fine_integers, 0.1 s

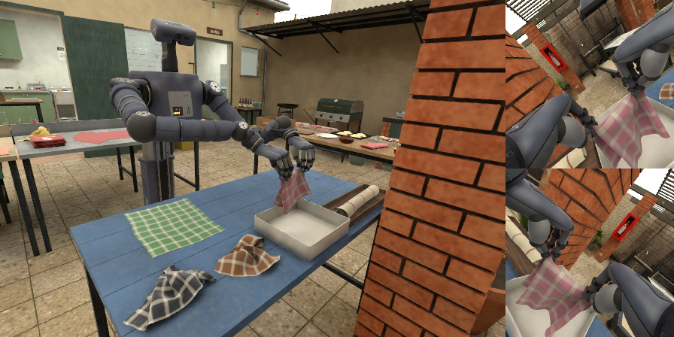R 682 7 218, 31 16 -94, 90 25 34, 0, tips 12 47 122, 21 45 124, 4 56 127, -11 45 119, -27 49 109. L 693 128 218, 30 -16 -94, -90 26 -34, 0, tips 14 -39 124, 21 -50 126, 6 -51 125, -12 -47 122, -27 -49 110. Base. Camera 1105 -740 529, -57 75 -32, 79 62 4
68205,695,21795,17640,23573,4736,0,1172,4727,12218,2084,4451,12360,447,5611,12669,-1149,4505,11919,-2723,4927,10916,69264,12764,21830,-17646,23696,-4778,0,1356,-3897,12409,2140,-5010,12560,646,-5059,12506,-1221,-4725,12205,-2739,-4943,10966,0,0,0

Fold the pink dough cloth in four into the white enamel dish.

68171,679,21829,17628,23565,4750,3,2008,8010,10202,1841,2595,11277,487,4238,11975,-1148,4489,11910,-2715,4924,10916,69220,12747,21862,-17639,23685,-4785,0,2073,-7807,10194,1844,-2619,11394,509,-3937,11898,-1219,-4800,12201,-2745,-4937,10966,-9,0,-1
